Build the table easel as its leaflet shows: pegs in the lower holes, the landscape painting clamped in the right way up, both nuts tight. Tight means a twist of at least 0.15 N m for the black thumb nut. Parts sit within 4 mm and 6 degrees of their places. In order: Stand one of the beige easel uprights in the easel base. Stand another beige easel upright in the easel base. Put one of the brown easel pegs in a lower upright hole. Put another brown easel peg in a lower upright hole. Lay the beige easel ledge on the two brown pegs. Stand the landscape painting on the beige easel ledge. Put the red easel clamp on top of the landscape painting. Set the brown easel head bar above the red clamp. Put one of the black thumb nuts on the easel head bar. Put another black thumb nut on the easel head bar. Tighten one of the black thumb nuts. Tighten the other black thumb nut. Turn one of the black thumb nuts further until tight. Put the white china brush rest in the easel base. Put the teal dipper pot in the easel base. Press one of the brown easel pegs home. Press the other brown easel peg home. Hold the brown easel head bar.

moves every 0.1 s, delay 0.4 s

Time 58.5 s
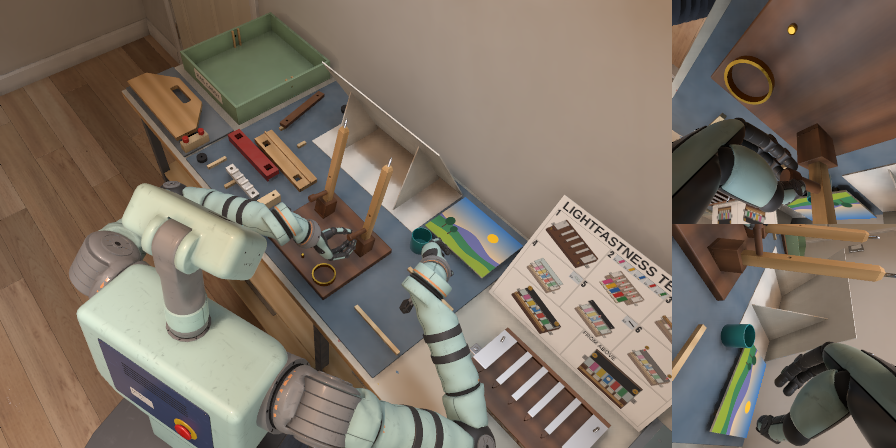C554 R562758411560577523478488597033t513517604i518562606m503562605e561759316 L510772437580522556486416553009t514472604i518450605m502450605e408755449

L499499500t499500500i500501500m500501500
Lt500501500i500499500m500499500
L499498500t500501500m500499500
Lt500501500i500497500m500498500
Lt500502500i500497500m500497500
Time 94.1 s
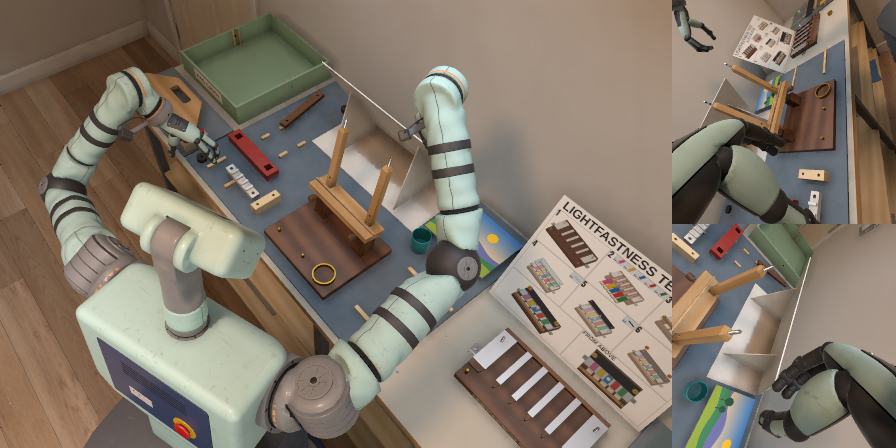C554 R555708441535593486465527590012t513529602i518551603m504555604e554705370 L422733465499600505401499513080t512509604i518412605m504412605e353738443

R518537487493473495500
R515538491494473495500e503523494
R511540495494473495500
R509542497493473495500
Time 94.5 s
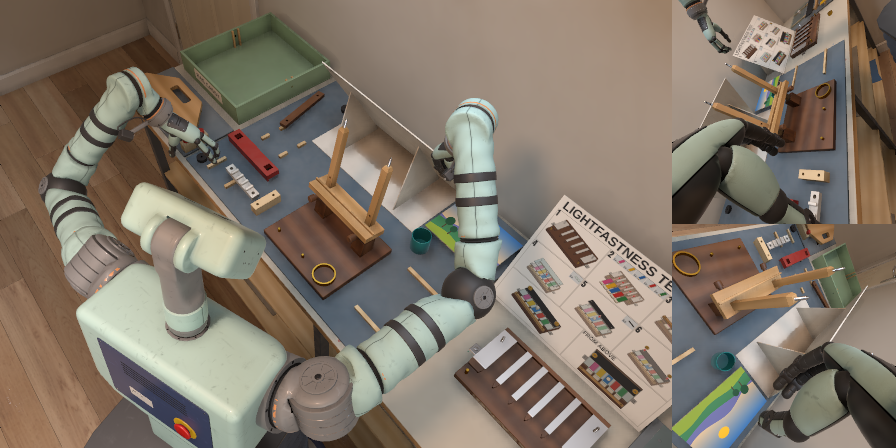C554 R566723434546588494435538565026t513520604i518558605m503558605e560716364 L422733465499600506401498513080t512509604i518412605m504412605e353738443

R506543501493473495500e494522504
R503544505494473495500e492521506
R502545506494472495500e487525510
R501545506494472495500
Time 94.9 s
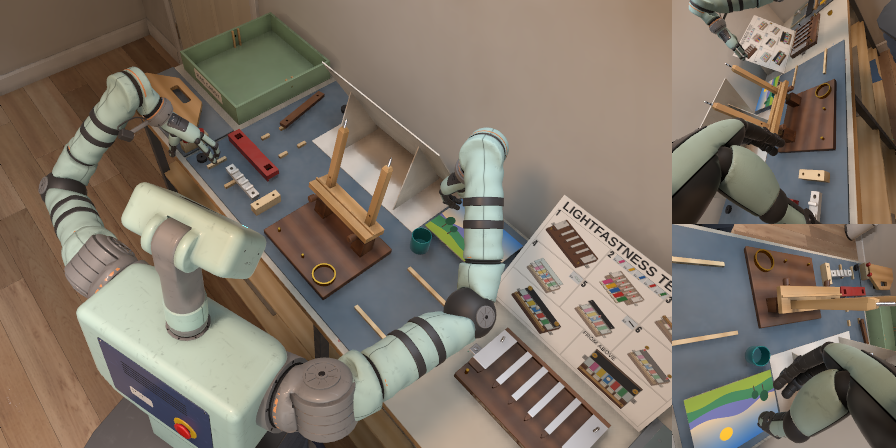C554 R572741432553585507418549529026t513520604i518558606m503558605e560727362 L422733465499600506401498513080t512509604i518412605m504412605e353738443

R501546507494473495500
R501544507495474495500
R501539506495476495500
R501533505496480496500
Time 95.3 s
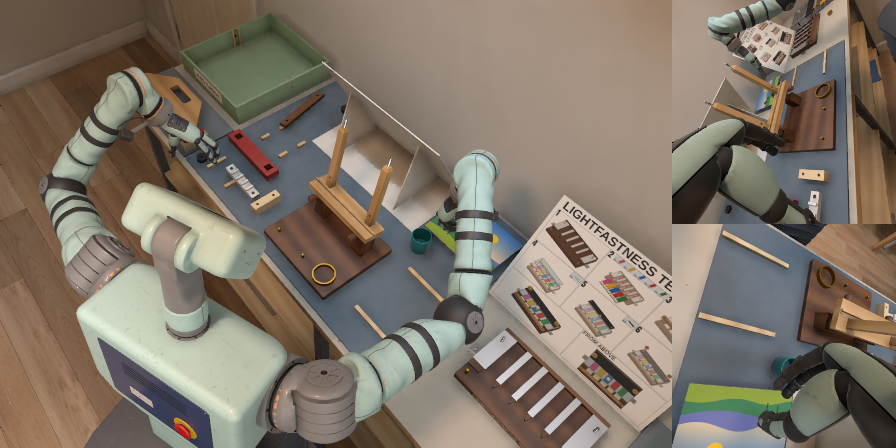C554 R573762435552582522418555489026t513520604i518558606m503558605e555738365 L422733465499600506401498513080t512509604i518412605m504412605e353738443

R500522503497486497500
R500512501499491498500
R500504499500496499500
hold
